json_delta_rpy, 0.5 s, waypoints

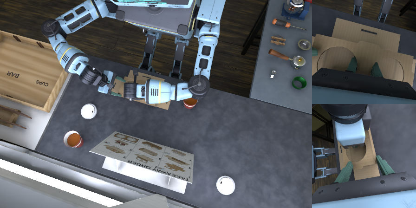R 451 -105 59, -22 54 -82, 97 0 -26, 70. L 410 -8 17, -45 0 -89, 0 100 0, 31. Base. Camera 877 267 1198, -32 -14 -94, -30 95 -4

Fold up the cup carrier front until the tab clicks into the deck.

{"right": {"position": {"x": -48.8, "y": -25.7, "z": 34.7}, "rotation": {"roll": -4.4, "pitch": -4.1, "yaw": 17.2}, "grip": 0.55}, "left": {"position": {"x": -0.3, "y": 1.4, "z": -10.9}, "grip": 0.23}, "base": {"forward": -0.1, "left": 0.0, "turn_left": 0.0}}
